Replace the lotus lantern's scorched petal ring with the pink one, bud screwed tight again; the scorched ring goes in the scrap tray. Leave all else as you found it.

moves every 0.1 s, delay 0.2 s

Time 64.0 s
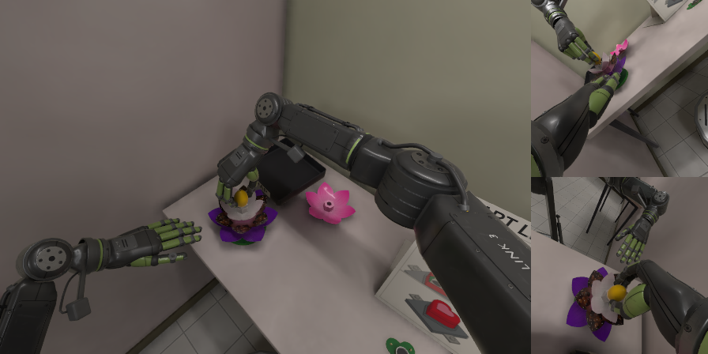C549 R486624345500600501420501441028t516525624i523568625m506568625r490543556l478541551e552568306 L441642311516598508420518443030t556396574i527356596m504346602r483355597l460377585e411618224 E507549

R501494497t500523493m500491497 L501492499
R501491497t500519494i498491497m500492497
R500491497t501514497i499494499m500494499
R501493498
hold
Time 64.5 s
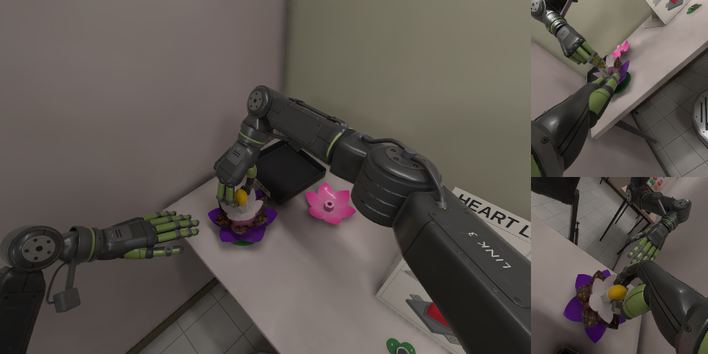C549 R486622344500600500430500429027t515526624i524568625m506568625r490543556l478541551e545566305 L441635311513599506419514443030t556396574i527356596m504346602r483355597l460377585e408617227 E507549

Rt501513497
R501498499t500511497i499494498m501494497
Rt500510498m501495498
Rt500509498i499495499
Rt501512497i498495499
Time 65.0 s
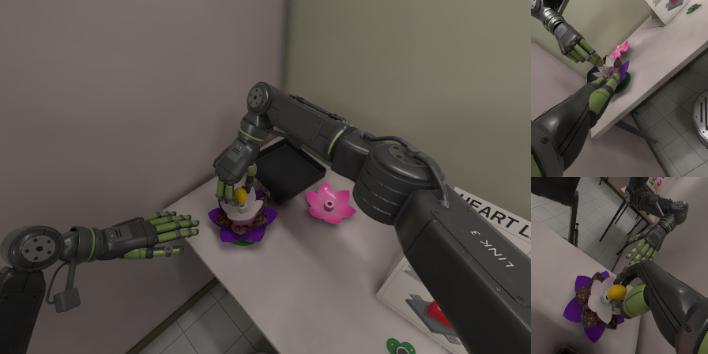C549 R486621344500600500429500429028t515526624i524569625m506569626r490543556l478541551e546565306 L441635311513599506419514443030t556396574i527356596m504346602r483355597l460377585e408617227 E507549

R501499498t501514496i498494499m500494498
R502499497
hold
Ri499493498
Rt502514496i499492498m500493498
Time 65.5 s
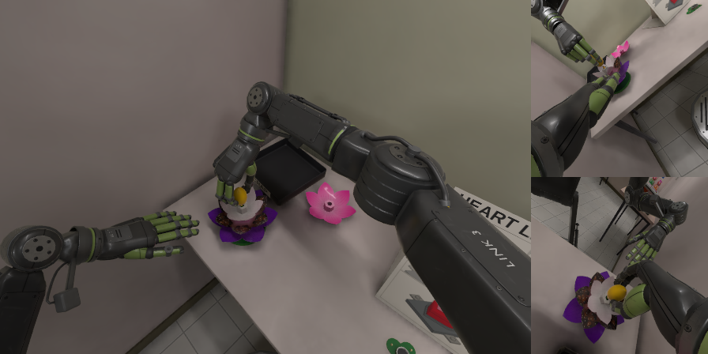C549 R486621343500600500429500429028t515526624i524569625m507569625r490543556l478541551e546565306 L441635311513599506419514443030t556396574i527356596m504346602r483355597l460377585e409617227 E507549

hold
Rt502515496 Lt502501501i499502502m500501501
Lt517516510i496509510m499519516r500505505l500501501
Lt522544528i492520518m499566523r502545523l501514511
Lt504573543i491529522m501600494r505590507l509557516
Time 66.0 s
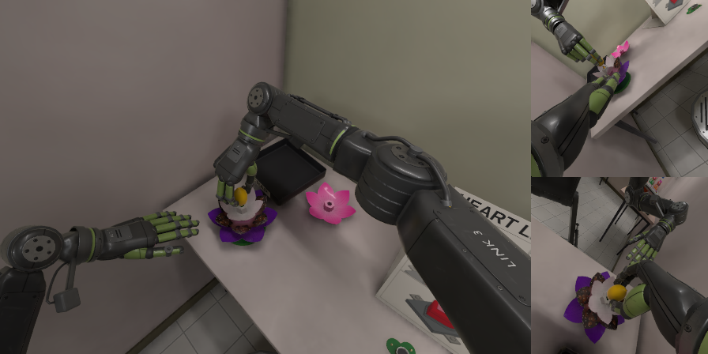C549 R486621343500600500429500429028t515526624i524569625m507569625r490543556l478541551e547565306 L441635311513599506419514443030t556396574i527356597m504347602r483355597l460377585e408617227 E507549

Lt462590542i492528517m503586457r507593469l517579489
Lt445574524i496520510m502544451r506557449l515564463
Lt456546506r503518461l513527460
Lt475522497m501501492l506503481
Lt489509497m500500498r500501494l502500494
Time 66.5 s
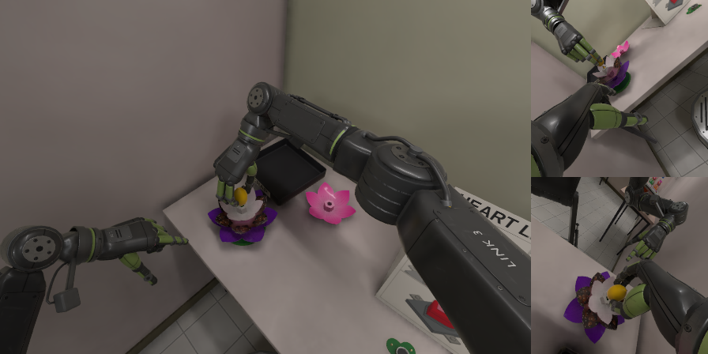C549 R486621343500600500429500429028t515526624i524569625m507569625r490543556l478541551e547565306 L441635311513599506419514443059t533498626i515392623m506456579r490459576l477460572e408617227 E507549

Lt493504499m500500499l501500497
R501497499 L502498500500501500500t497484501i500518502
R501496499 L503497501
R500493499 L506494503502502501500t499485501i500515501
R501489498 L510491506503503502500t500489500i500511500
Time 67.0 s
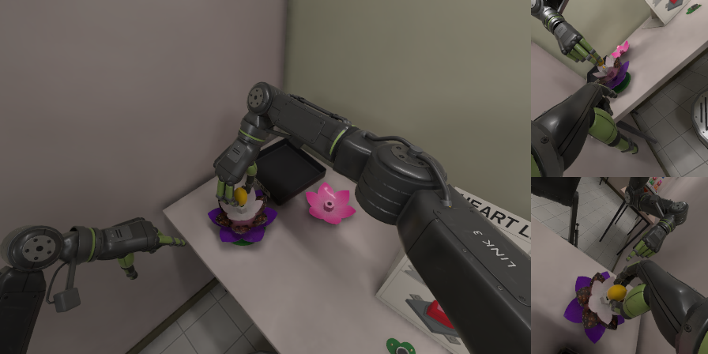C549 R486620343500600500429500429028t515526624i524569625m507569625r490543556l478541551e547565306 L441635311513599506419514443067t516509624i515398625m506456575r490460566l479461560e408617227 E507549

R502486497 L513489508504504502500t500487500i500511500
R505484496501500500500 L515488510504505502500t500487500i500511500
R509484493502500501500e523492503 L517486511505506502500t500496500i500503500
R515485489503501501500 L517486512505506502500t501483497i502517497m500500498r500499498l500499498
R523487483503502500500t502517496i499491498m499492498 L517486511505506502500t500498500i500503500m500499500r500500501l500499500
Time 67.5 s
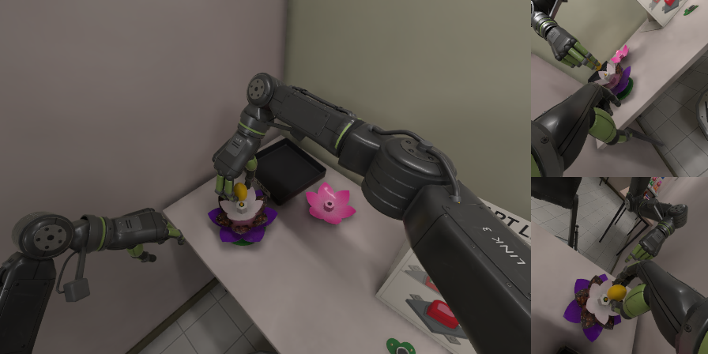C549 R487615343500600500429501429028t515526624i524569625m507569625r490543556l478541551e550563306 L447631315510599510415514449031t515485625i515422626m506457574r490460566l479461560e407618234 E507549

R530488477504502501500t502515496i499492498m499493498 L517486511505506502500t500501500i500501500m500500501r500500501l500500501
R534490473506502501500 L517486511505505503500t499504501m500500501
R537491470507502501500t501516496 L517486511505505503500i499498500
R537491470506502501500t501518495i498491498m500492497e554496482 L517488511505506502500
R538492470506502501500t502519494i498490497m500491497e551493479 L518489512506506502500
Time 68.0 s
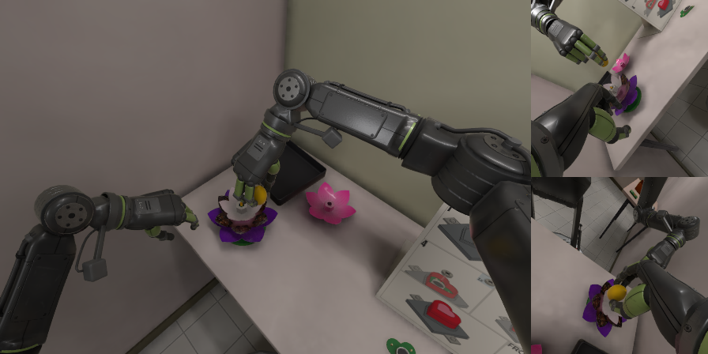C549 R499608334499600509427505432028t515526624i524569625m506569626r490543556l478541551e576561305 L455624322507598518409514460023t515480624i516427625m506456575r490460566l479461560e407618247 E507549

R538492470506502501500t502520494i498489497 L520491513506507503500
R538492469506503501500 L521493514506507504500
R537492470506503502500t501518495i499490497m500492497 L522496514506507504500
R538491470507502501500t501515496i499492498m500493498 L524498514506508504500
R538491470506502501500t501517495i499491498m500492498 L525499514506508505500
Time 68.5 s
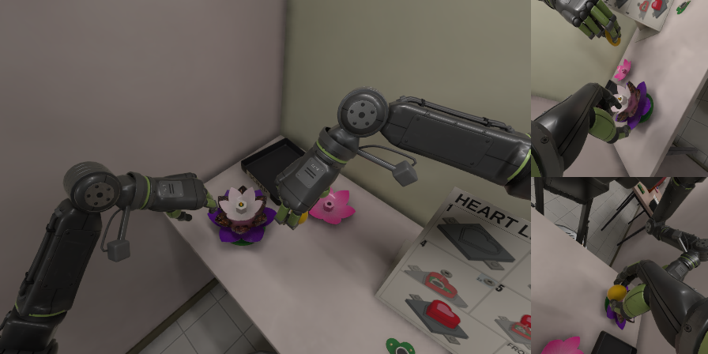C549 R520604319498598522424512437027t515526624i524569625m506569625r490543556l478541551e603559292 L465619330505596527405512473023t515479624i515427625m506456574r490460566l479461560e409617260 E507549

R537492471506502501500t501515496i499492498m501493498e537492457 L525501514507508505500e517500522
R535492472506502501500t501517495i498491498m501492497 L524502514507508505500e518501519
R531493474505502500500t501519495i498490498m500491497 L522502513506507505500
R526494478504502500500t501517496i498491498m500492498 L519501511505506504500
R521495483504502500500t501518494i499490497m500491497 L515500509505505503500
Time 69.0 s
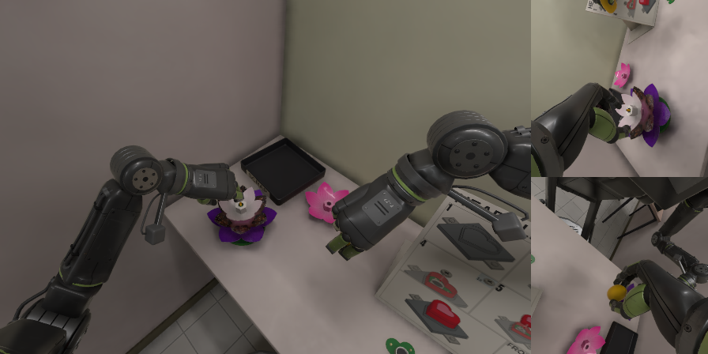C549 R540600304496594534420518442028t515526624i524569625m506569626r490543556l478541551e625555269 L477620339500593537401505489023t515479624i515427625m506456574r490460566l479461560e417617272 E507549

R514496488t501512497i499493498m500495498 L510500506504503502500
R509497492501500500500t501511497i499494498 L505500503502502501500
R504498496i499494499 L502500502
R501499498t501513497
Rt501515496i499492498m500494498
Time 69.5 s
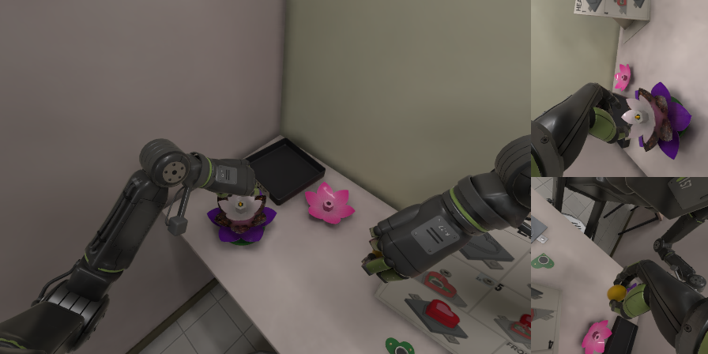C549 R551598296497592540419521445028t515526624i524569625m506569625r490543556l478541551e632554253 L485621345498590544400500497023t515479624i515427625m506456574r490460566l479461560e421616278 E507549

Rm500493498
hold
hold
hold
hold
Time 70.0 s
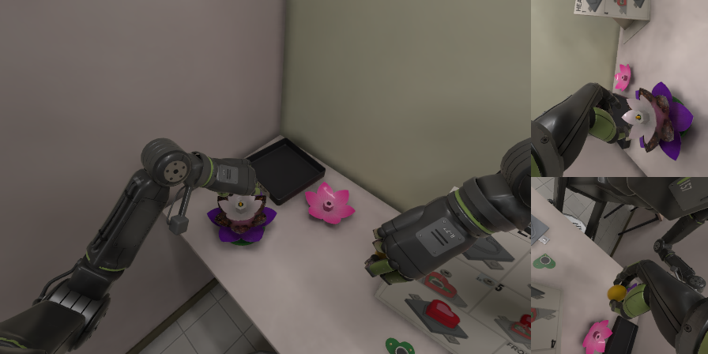C549 R551598296497592540419521445028t515526624i524568625m506569625r490543556l478541551e632554252 L485621345499590544400500497023t515479624i515427625m506456574r490460566l479461560e422616279 E507549

R498499500 L498499499
R497499500
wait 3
L499502499
L498505500
L497510500500499500500
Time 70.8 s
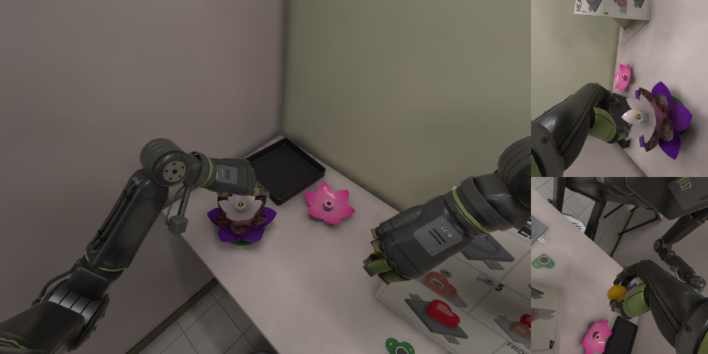C549 R551598296497592540419521445028t515526624i524568625m506569625r490543556l478541551e632554253 L485621345499590544400500497023t515479624i515427625m506456574r490460566l479461560e422616278 E507549

L497514499500498500500
L498516499
L498515500501499500500
L498513500
L499511499t500494500i500505500
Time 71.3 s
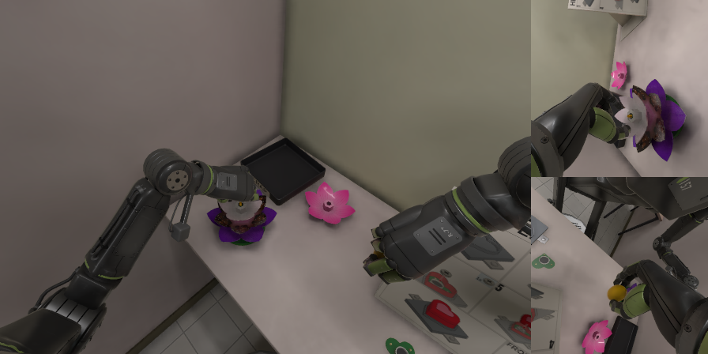C549 R551598296497592540419521445028t515526624i524568625m506569625r490543556l478541551e632554253 L484627345498590544400500495023t515479624i515427625m506456574r490460566l479461560e421617275 E507549

L499508499
L499504499i500505500
L500501499t500495500i500505500
Lt500496500i500505500
Lt500496500i500505500
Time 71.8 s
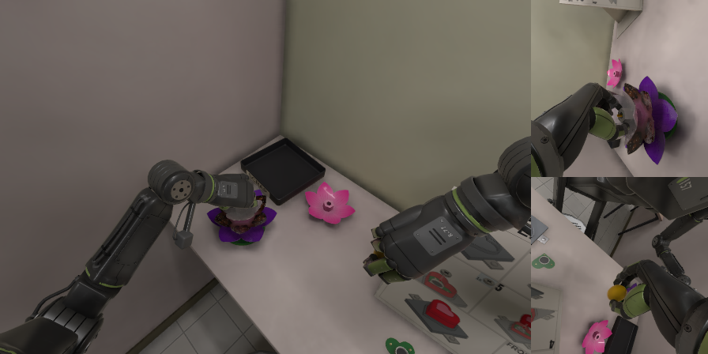C549 R551598296497592540419521445028t515526624i524568625m506569625r490543556l478541551e632554253 L483633345498590544400500495015t515474624i515431625m506457574r490460566l479461560e420618272 E507549

Rt502515496i498492498 Lt500498499i500503499l500500499
Lt501491497i501509497m500500498r500500498l500500498
Lt501485495i502515495m500500497r500500497l501500497
L499497500t502482495i503516495m500500497r500500497
L499495499m500500497r500500497l501499497
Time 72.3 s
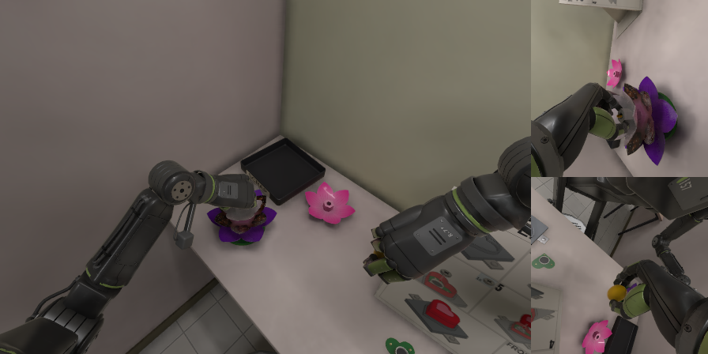C549 R551598296497592540419521445028t515526624i524569625m506569625r490543556l478541551e632554253 L484633345497590544400500495011t515472624i515435625m506456574r490460566l478461559e420618272 E507549

L499491499m500500497r500500497
L499488499t501484495m500500497r500500497l500500498
L499484499m500500497r500500497l500500498
L499482499e504497508
L499481499t502484495m500500497r500499497l500499498
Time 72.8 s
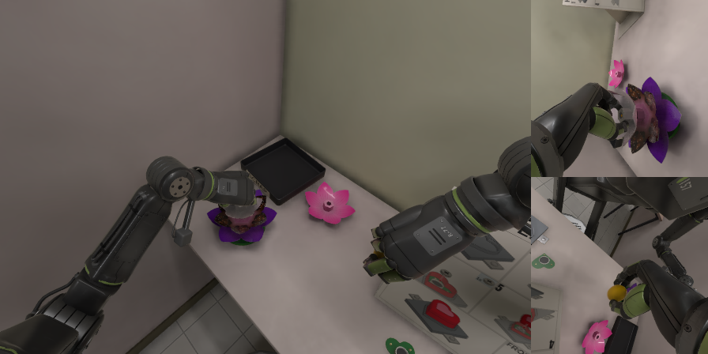C549 R551598296497592540419521445028t515526624i524569625m506569625r490543556l478541551e632554253 L484630345498590544400500495010t515470624i516435625m506456569r490460561l479460555e420618273 E507549

L499484499
L499488499m500500497l500499498
L499492499r499499499
hold
L500498499m500499499r500499499l500499499
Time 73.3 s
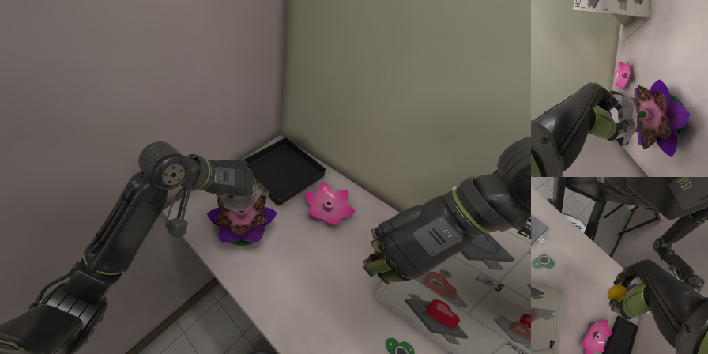C549 R551598296497592540419521445028t515526624i524569625m506569625r490543556l478541551e632554253 L483622345498590544400500495010t515470624i516435625m506456565r490459558l479459552e421616277 E507549

hold
hold
L503499497i501516495r499499499
L508499493
L516499486500501500500
L524498481
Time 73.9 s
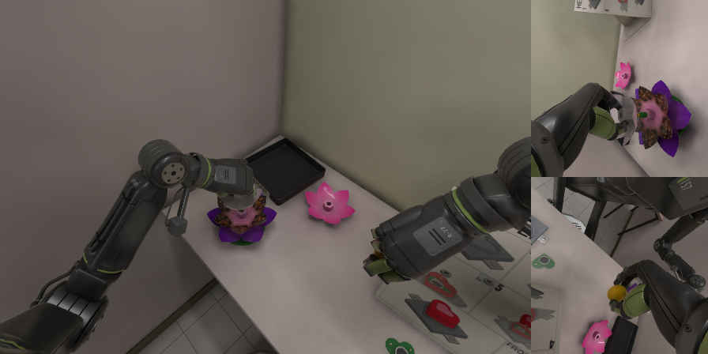C549 R551598296497592540419521445028t515526624i524569625m506569625r490543556l478541551e632554253 L485621344498590544400500495010t515470624i515435625m506455563r490458556l478458551e422616278 E507549

L532498475500501499500
L537499472500502499500e525510496
L539499470500502499500
Rm500494499 L538500471500502499500
L534505474500502499500
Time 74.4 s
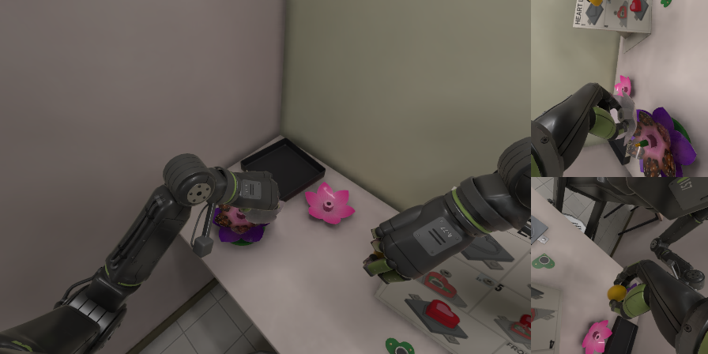C549 R551598296497592540419521445028t515526624i524569625m506569625r490543556l478541551e632554253 L499621334499590544400500497010t515470624i515435625m506455563r489458556l478458551e430619277 E507549

L528511478e508502497
L521519483500501499500e500502495
L514526488
Rt501514496m500495498 L509533492
L505536496
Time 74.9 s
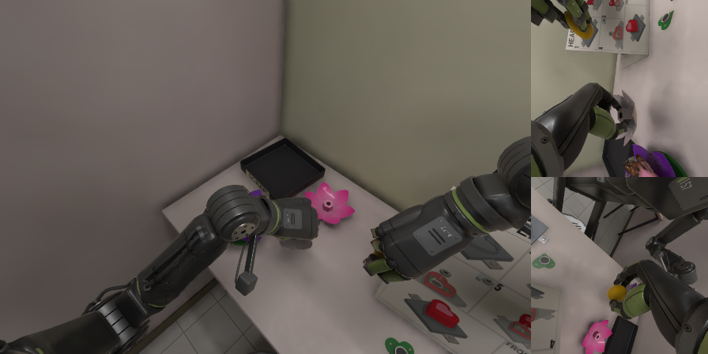C549 R550598296497592540419521445028t515526624i524569625m506569626r490543556l478541551e632554253 L516626322501590544400501499010t515470624i515435625m506455563r489458556l478458551e437622274 E507549

L502538498
L501536498
L500528499
Rt501516496i499491498m500494498 L500520499
L499512499
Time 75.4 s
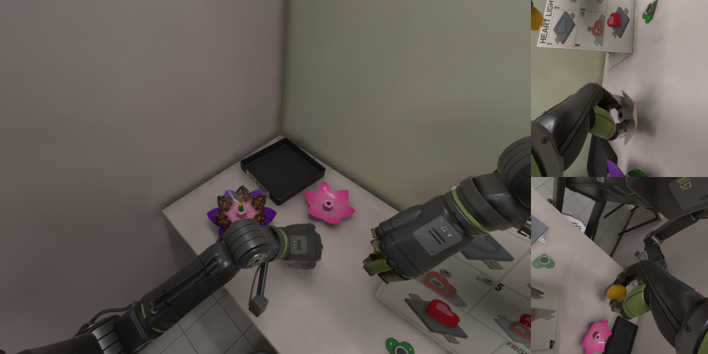C549 R550598296497592540419521445028t515526624i524569625m506569626r490543556l478541551e632554253 L519646320501590544400501500010t515470624i515435625m506455563r489458556l478458551e435625265 E507549

L499507499t501488497i502512497
Lt501496499i501504499
Lt500501500i500499500
Lt500503500i500497500
Rt501515497 Lt500505500i500495500
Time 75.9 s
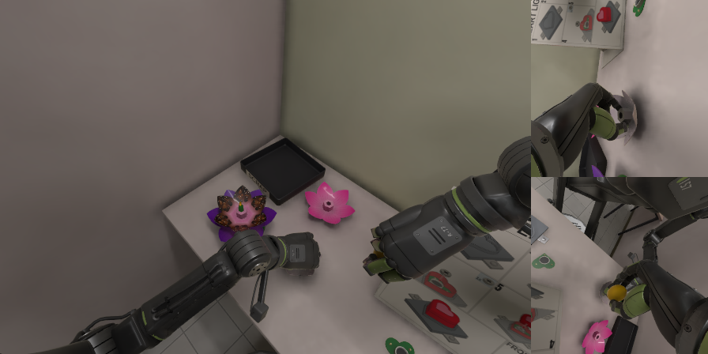C549 R550598296497592540419521445028t515526624i524569625m506569625r490543556l478541551e632554253 L520653320501590544400501500011t515471624i515434625m506455563r489458556l478458551e434626263 E507549

Lt500508500i500493500m500501505r500500503l501502503
Li500495500m500502507r500501504l500501503
Rt502514496i498492498m501495499 L499494499t500504500i500498500m500502508r500502507l501502505
Rt501512497i498493498 L499487499m500500506r500500504l500501503
Rt501511497i499494498m500496499 L499476499m500499504r500500504
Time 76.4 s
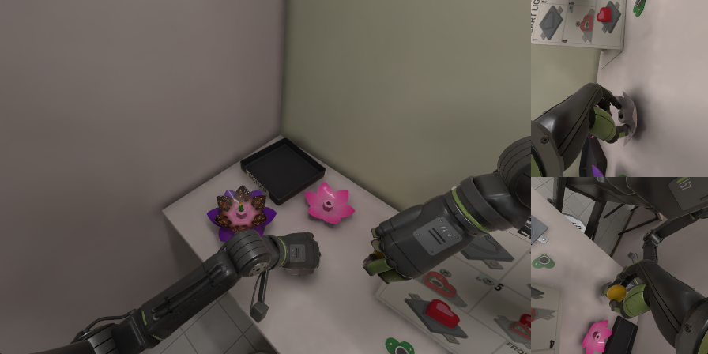C549 R550598296497592540419521445028t515526624i524568625m506569625r490543556l478541551e632554253 L520653320501590544400501500022t515478624i515427625m506457567r490458558l478459553e434626263 E507549

Rm500496499 L498466499l500500502e507498510
Ri499494499 L497458500r500500502e510496515
Rt501512497i499493499m500495499 L496453501m500500501r500500502e510494520
Rt502513497 L490459505l501500502e505493521
Ri499492498 L484467509r500501501e499492519
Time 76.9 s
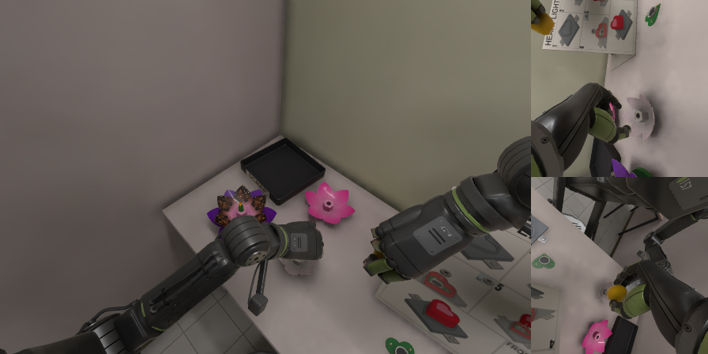C549 R551598296497592540419521445028t515526624i524569625m506569626r490543556l478541551e632554253 L519636320502590544400502500023t515480624i515427625m506456574r490459564l478460558e437624270 E507549

Rt501512497 L476478515501499501500r500501501
Rt501511497i499493498 L470486520l500501501
L464494525501499501500
L460500528501498501500
L459503529501498500500e473492499
